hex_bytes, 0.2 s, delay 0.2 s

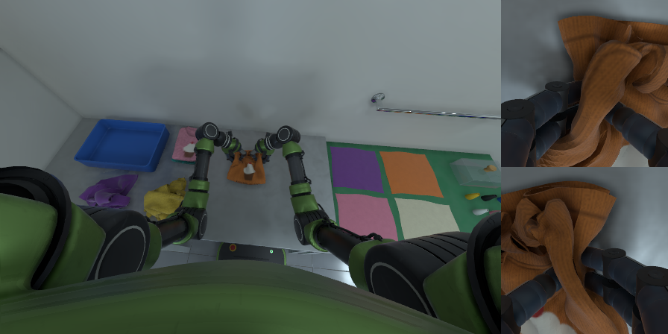R 47 759 443, -16 99 3, 98 16 -13, 5, tips 0 -18 146, 12 5 146, -12 4 147. L -69 759 447, 16 99 1, 99 -16 3, 4, tips 0 17 145, 12 -3 146, -12 -4 147. Base. Head 5 62. Camera 784, 0 88 47, 100 0 0

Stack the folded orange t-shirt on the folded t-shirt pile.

7E57D170A8248C67F4FFF8008008008008008008008008007F581070A7DC8D482FFFF800800800800800800800800800800800800800800
